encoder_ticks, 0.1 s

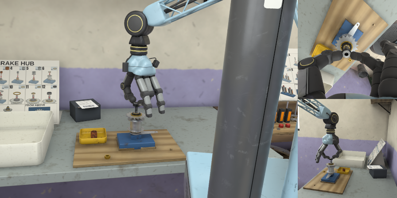R joints 9 52 66 100 -52 65 -153, 611 383 172, 0 0 -100, -67 -74 0, 17, tips 0 -24 158, 30 95 176, 0 17 161, -30 95 176. Torso joints 520. Camera -309 280 453, 96 6 -27, 8 -100 4
2147,2635,2805,3187,1454,2792,305,17,0,-24,158,30,95,176,0,17,161,-30,95,176,520

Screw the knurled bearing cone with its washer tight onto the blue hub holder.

2143,2642,2795,3191,1446,2781,310,3,0,-16,154,30,94,176,0,4,154,-30,95,176,520
